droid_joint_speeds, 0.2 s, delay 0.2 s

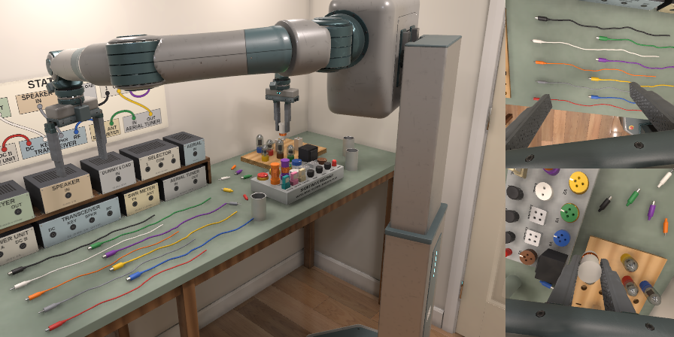R joints 54 61 -70 114 69 -86 -36, 506 -365 1015, 0 -2 -100, 100 -6 0, 32. L joints 91 58 -97 79 -88 84 -160, 653 501 1143, 0 0 -100, 0 -100 0, 128. Torso joints 923. Base. Camera -340 1255 1577, 49 -79 -37, -86 -51 -3

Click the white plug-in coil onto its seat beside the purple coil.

[-0.02, -0.06, -0.23, 0.26, -0.19, 0.08, -0.30, 0.82, 0.00, 0.00, 0.00, 0.00, 0.00, 0.00, 0.00, 0.00, -0.002, 0.000, 0.000, 0.00]
